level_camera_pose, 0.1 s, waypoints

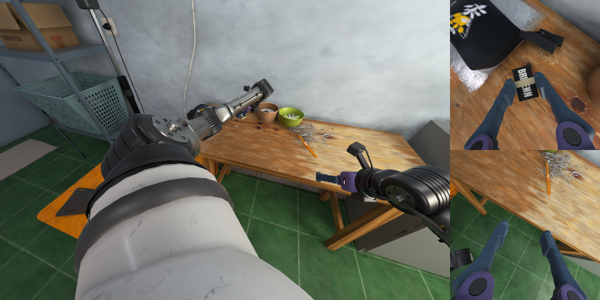R 334 381 280, 2 74 67, 100 0 -3, 60. L 92 433 754, -37 82 44, 76 0 64, 35. Camera 504, 0 69 73, 100 0 0
R584595320502574567600500497060 L523608439463582544576500564035

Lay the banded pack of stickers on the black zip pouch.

L510602442472582550587500549030
